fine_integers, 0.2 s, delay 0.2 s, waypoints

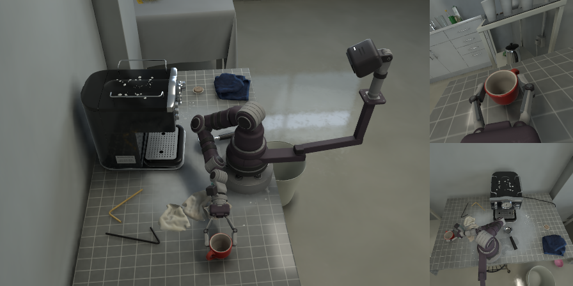R -276 108 51, -96 5 -29, 5 100 0, 60. Camera -843 165 1001, 70 -5 -71, -8 -100 0
-27587,10752,5128,-474,-18659,-381,6027

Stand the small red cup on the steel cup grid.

-26282,10751,6128,-475,-18661,-374,4051
